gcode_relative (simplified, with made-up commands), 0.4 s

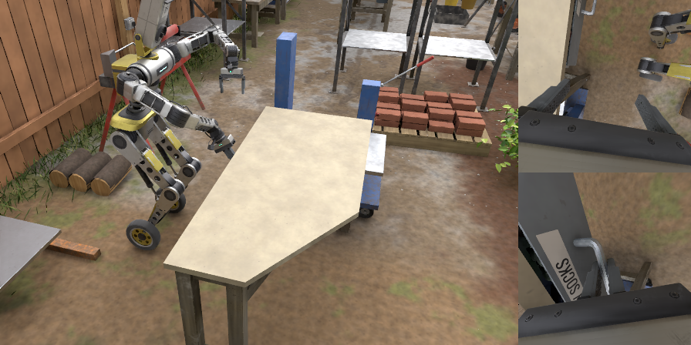R 491 -64 666, 56 0 -83, -83 1 -56, 12. L 393 214 912, 7 -21 -98, -100 0 -7, 110. Base. Camera 1097 -1768 1803, -22 80 -56, 96 27 1

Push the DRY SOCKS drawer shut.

T1 G91 G1 X9.2 Y-0.4 Z0.0 A0.0 B0.0 C0.0 S0.2
